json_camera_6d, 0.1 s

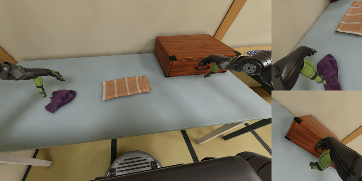R 391 -117 556, -5 37 93, -12 -92 37, 61, tips 15 9 124, 21 85 125, 4 84 125, -12 84 121, -28 87 109. L -425 -20 501, 0 65 76, -26 73 -63, 96, tips 15 12 123, 21 -106 124, 4 -107 125, -13 -107 122, -28 -105 102. Base. Head -8 49. Camera 466, 0 -66 -76
{"right": {"position": [0.391, -0.117, 0.556], "rotation": [-0.992, 0.091, -0.090, -0.118, -0.923, 0.367], "gripper": 0.061, "thumb": [0.015, 0.009, 0.124], "index": [0.021, 0.085, 0.125], "middle": [0.004, 0.084, 0.125], "ring": [-0.012, 0.084, 0.121], "little": [-0.028, 0.087, 0.109]}, "left": {"position": [-0.425, -0.020, 0.501], "rotation": [0.967, 0.193, -0.169, -0.256, 0.731, -0.632], "gripper": 0.096, "thumb": [0.015, 0.012, 0.123], "index": [0.021, -0.106, 0.124], "middle": [0.004, -0.107, 0.125], "ring": [-0.013, -0.107, 0.122], "little": [-0.028, -0.105, 0.102]}, "base": [0.000, 0.000, 0.000], "head": [-0.140, 0.856]}

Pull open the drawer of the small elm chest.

{"right": {"position": [0.424, -0.128, 0.580], "rotation": [-0.992, 0.089, -0.087, -0.115, -0.926, 0.360], "gripper": 0.061, "thumb": [0.015, 0.009, 0.124], "index": [0.021, 0.085, 0.125], "middle": [0.004, 0.085, 0.125], "ring": [-0.012, 0.085, 0.121], "little": [-0.027, 0.087, 0.109]}, "left": {"position": [-0.425, -0.020, 0.501], "rotation": [0.967, 0.193, -0.168, -0.256, 0.731, -0.633], "gripper": 0.096, "thumb": [0.015, 0.013, 0.123], "index": [0.021, -0.106, 0.124], "middle": [0.004, -0.106, 0.126], "ring": [-0.013, -0.106, 0.122], "little": [-0.028, -0.104, 0.102]}, "base": [0.000, 0.000, 0.000], "head": [-0.139, 0.856]}
